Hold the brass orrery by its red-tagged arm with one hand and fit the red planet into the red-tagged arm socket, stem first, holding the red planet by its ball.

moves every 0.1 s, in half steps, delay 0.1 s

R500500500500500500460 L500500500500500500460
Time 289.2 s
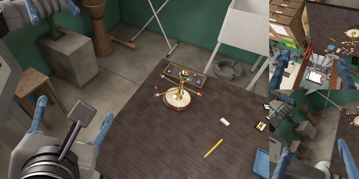C550 R469578302488549586593536493124e430604209 L442566378553562441563518576124e422586473

R515510509503504506460 L512512499510510495460
R536528523505512514460 L530528497525526486460
R564550540510522521500 L552548497542544476500
R587566554513528529500 L568562496555558467460
R600576563513534533460 L576570497561566462460
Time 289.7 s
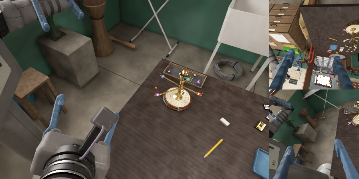C550 R476582306490545589590543488095e431607211 L447570378549566443575502566090e421587473

R608582566515536537460 L580574497565568462460
R613586570515538537460e521576558 L582574499565568460465
R613586570516540539472e520576564 L582574497567570460500
R613586570516540539500e520574568 L582574499567570460500
R613586570516540539500e518568571 L582574499567570460500
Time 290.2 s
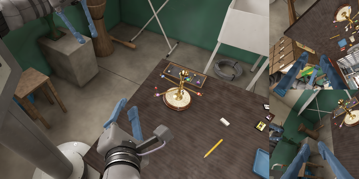C550 R497599319502535594571566474022e436621222 L463585377543578454590460516032e421584474

R615588568515540537500e519564575 L584574498567570460500
R615588570515540537500 L584574498567570460500
R615588568515540537500 L584574498567570460500
R615588568516540539500 L584572496567570460500
R615588568516540539500 L586572496567570460500
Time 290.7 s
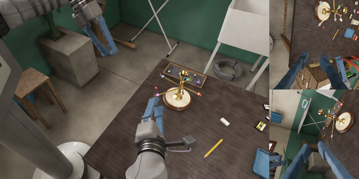C550 R522618335520527594539586468022e441635240 L482602377547584471565446447032e426578469

R615588568516540539500 L586570496569570460500
R613588570516540539500e521536602 L584570496569570460500e524494474
R613586572516542539500e520532609 L582568497566570458500
R605584577513540537500 L582572495563566462500
R598580582511536533500 L584578492555558467500
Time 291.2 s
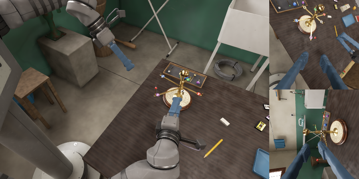C550 R545635349537524590506596472022e446642260 L499616376559579484516470406032e431576464

R584572583510528525500 L581580489546548472500
R570562582508524521500 L577580487536540477500
R555550573505518516500 L567572488528532481500
R542542564503516514500 L555562489523526484500
R530528545 L539546490515518489500
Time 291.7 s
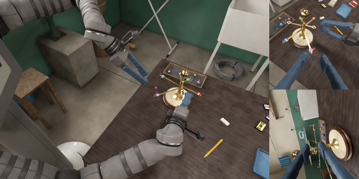C550 R559648365546525585487597478022e451641279 L513631374566574487485496401032e436581459

R516516527
R509506511500504502500 L510512497504504496500
hold
hold
hold
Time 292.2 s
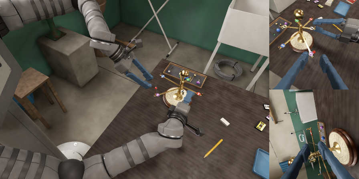C550 R561650368548526584484596479022e452640283 L516635374568572487481500402032e437583458

R507504515 L514512497
R517506533 L526524496
R524510546 L536534495
R526512548 L538536497
R522510542 L532532495
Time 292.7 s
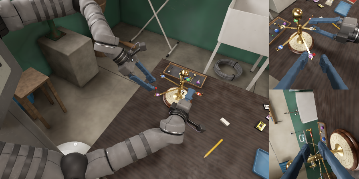C550 R563651373548526584485597479022e454637287 L520638373568572487481500402032e438585456

R519508532 L526528496
R512506519 L516518497
hold
R502504504
hold
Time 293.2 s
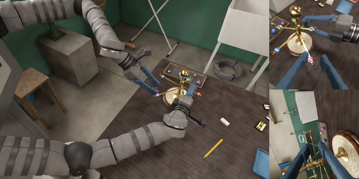C550 R566652378548526584484597479022e457633294 L524643372568572487481500402032e439588453

hold
R500500500
R500500500500500500478 L500500500500500500468
hold
hold
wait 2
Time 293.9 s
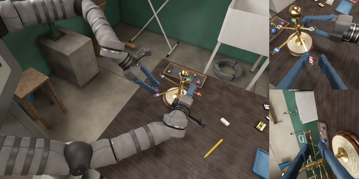C550 R566653378548526584484597479020e457632294 L524643372568572487481500402013e439588453

R500500500
hold
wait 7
L502496502
L502490502
L502480502
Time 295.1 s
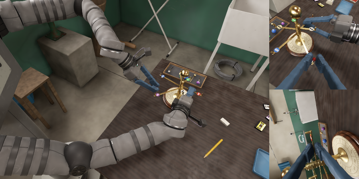C550 R566652378548526584485597479003e457632294 L524643372568572487481500402008e439588453

L502468500
L504454500
L514440499
L538436497500498500500e514470481
L568434496500496500500e523472464
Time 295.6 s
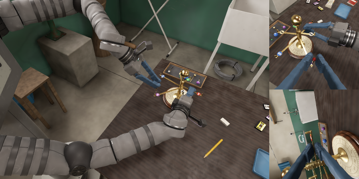C550 R566652378548526584485597479003e457632294 L527633372568572487481500402008e440583453

L594438494500494502500e533470445
L612440494500494500500e538456430
L626452493500494500500e541462418
L632470492500494498500
L630494492500494498500
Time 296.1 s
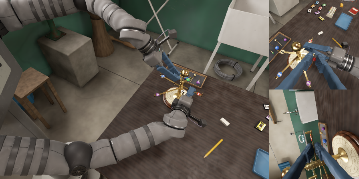C550 R566652378548526584485597479003e457632294 L546623371568573490485500401008e446577442

L624514493500494496500
L612528494500494496500
L600536495502494496500
L582540495
L564542496502496498500
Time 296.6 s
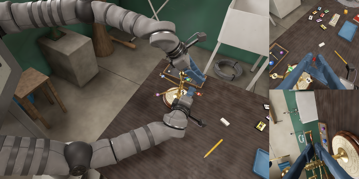C550 R566652378548526584485597479003e457632294 L569626370568572492488500401008e453579421

L540542498
L522540500
L508530501
hold
hold
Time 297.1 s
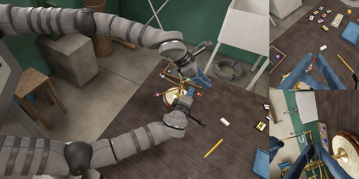C550 R566652378548526584485597479003e457632294 L576634369569572493490500401008e455584407

hold
L500502500
hold
L502502500
L502506500500500498500
L502508500
L502510500
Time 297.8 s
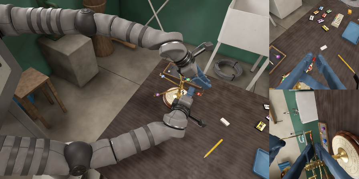C550 R566652378548526584485597479003e457632294 L576634369569572493490501401008e455585407

hold
L500504500
hold
hold
hold
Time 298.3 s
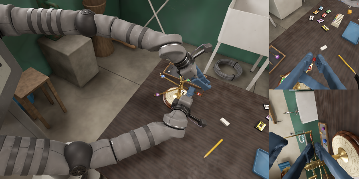C550 R566652378548526584485597479003e457632294 L576636369570571493490501401008e454586407

hold
L500502500
L500506500
L500508500
L500508500
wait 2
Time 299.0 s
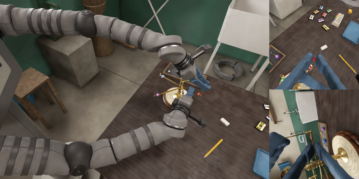C550 R566652378548526584485597479003e457633294 L576637369570571493490501401008e454587407

hold
L500504500
L500508500
L500510500
L500510500
L500510500
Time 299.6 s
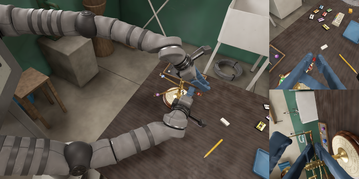C550 R566652378548526584485597479003e457633294 L576638369570571493490501401008e454587407

L500510500
L500508500
hold
L500504500
hold
hold
L500502500500500500520
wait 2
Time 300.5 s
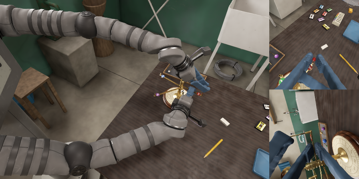C550 R566652378548526584485597479003e457632294 L576639369570571493490501401008e454588407

hold
hold
hold
L494492501
L482478502
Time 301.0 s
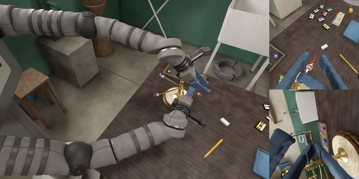C550 R566652378548526584485597479003e457632294 L576639369570571493490501401028e454588407

L468458503
L454442506
L456446506
L468464505
hold
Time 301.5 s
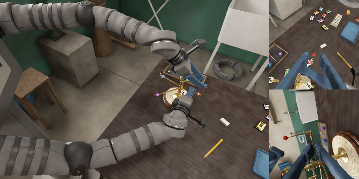C550 R566652378548526584485597479003e457632294 L570631370570571493490501401028e453583418

hold
hold
hold
R500500500500500502516
hold
hold
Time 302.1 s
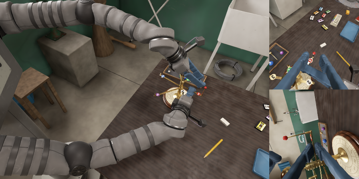C550 R566652378548526584485597479003e457633294 L568629370570571493490501401028e453581420

hold
hold
hold
R498500498 L500498500
R491496485 L490486501
R481490468 L480472502e494490523
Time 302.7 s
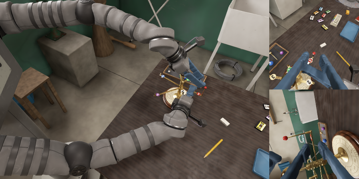C550 R566652378548526584484596479022e456633294 L568629370570571493490501401028e453581421

R469480443 L468456503
R457472426e463552421 L460448504
R450462414 L456442504
R446452415 L456442504
R453446422 L460450504
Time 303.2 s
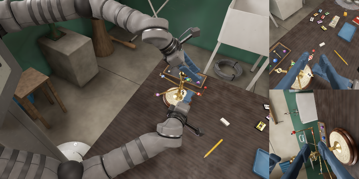C550 R559648365549526583484596479022e451640282 L562620371570571493490501401028e451577427

R458446432 L466454505
R467452447 L472462503
R474460458 L476468504
R484474475 L484480501
hold
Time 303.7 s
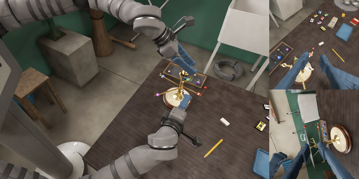C550 R552638353549526583484596479022e447644268 L555612371570571493490501401028e449570433

R497496494
hold
hold
R500500500
hold
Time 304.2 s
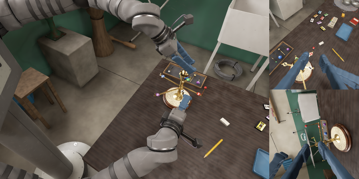C550 R551637352548526584484596479022e446643266 L555611372570571493490501401028e449569434

hold
hold
hold
hold
hold
